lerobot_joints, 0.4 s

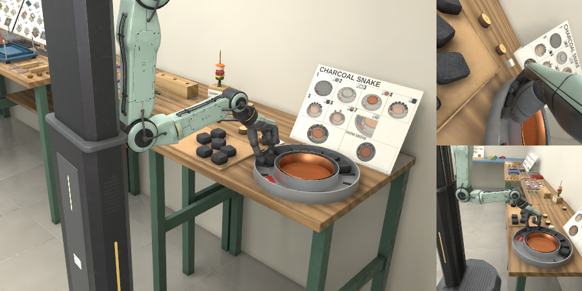R joints 5 -12 114 -3 -60 -26, 509 -52 35, 9 -33 -94, 96 26 0, 28, tips 19 23 149, 19 87 150, 8 54 76, -13 52 68. Torso joints 765. Base. Camera -647 -1196 836, 57 70 -43, 78 -62 3
{"j1.pos": 5.0, "j2.pos": -11.8, "j3.pos": 113.7, "j4.pos": -3.3, "j5.pos": -60.5, "j6.pos": -26.5, "grip.pos": 24, "thumb_x.pos": 18.7, "thumb_y.pos": 23.1, "thumb_z.pos": 148.6, "index_x.pos": 19.3, "index_y.pos": 87.1, "index_z.pos": 150.0, "middle_x.pos": 7.8, "middle_y.pos": 53.7, "middle_z.pos": 75.8, "ring_x.pos": -13.3, "ring_y.pos": 52.1, "ring_z.pos": 67.5, "t1.pos": 764.7, "forward.pos": 0.0, "left.pos": 0.0, "turn_left.pos": 0.0}

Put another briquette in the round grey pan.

{"j1.pos": 4.8, "j2.pos": -11.8, "j3.pos": 113.7, "j4.pos": -3.5, "j5.pos": -60.6, "j6.pos": -26.4, "grip.pos": 26, "thumb_x.pos": 18.7, "thumb_y.pos": 22.1, "thumb_z.pos": 148.6, "index_x.pos": 19.3, "index_y.pos": 89.4, "index_z.pos": 149.9, "middle_x.pos": 7.8, "middle_y.pos": 53.2, "middle_z.pos": 76.3, "ring_x.pos": -13.3, "ring_y.pos": 51.5, "ring_z.pos": 67.4, "t1.pos": 764.6, "forward.pos": 0.0, "left.pos": 0.0, "turn_left.pos": 0.0}
